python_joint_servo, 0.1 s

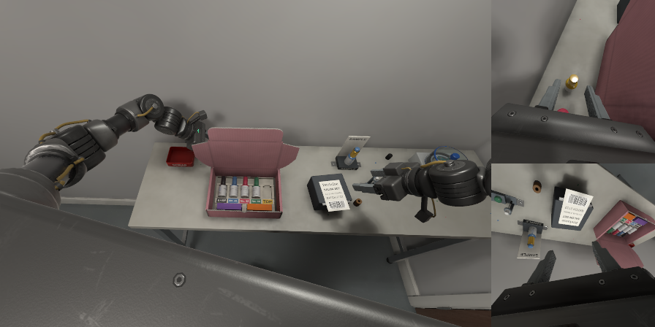R joints 75 58 -100 119 -37 -19 87, 496 -242 234, 37 44 -82, -77 64 0, 70. L joints 43 38 -52 64 -57 5 25, 588 262 104, 24 -63 -74, -94 -35 0, 47. Torso joints 911. Base. Head 15 58. Camera 117 18 793, 52 14 -84, 26 -97 0
right.servo_j([1.317, 1.020, -1.743, 2.069, -0.645, -0.324, 1.513])
right.gripper.move(0.070)
left.servo_j([0.754, 0.670, -0.910, 1.115, -0.994, 0.087, 0.431])
left.gripper.move(0.047)
torso.move(0.911)
base.move(0.000, 0.000, 0.000)
head.move(0.261, 1.005)

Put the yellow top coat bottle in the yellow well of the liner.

left.servo_j([0.752, 0.664, -0.913, 1.103, -0.989, 0.090, 0.424])
head.move(0.263, 1.004)
